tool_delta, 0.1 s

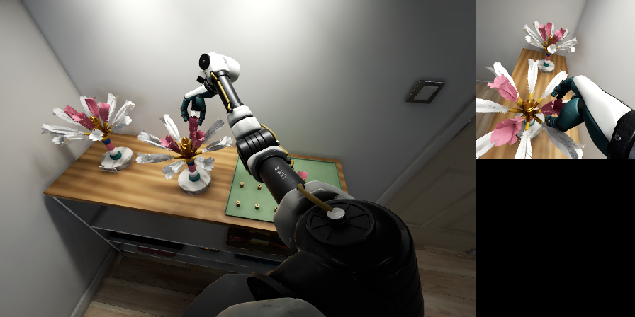R -170 439 626, -17 93 -32, -87 0 49, 43, tips 15 17 124, 24 76 125, 6 76 125, -10 40 65, -22 40 58. Base. Head -46 46. Camera 1552, 0 72 69, 100 0 0

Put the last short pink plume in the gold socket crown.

R499496481500499498499t500500500i500500500m500501500r500500501l500500500 B500500500
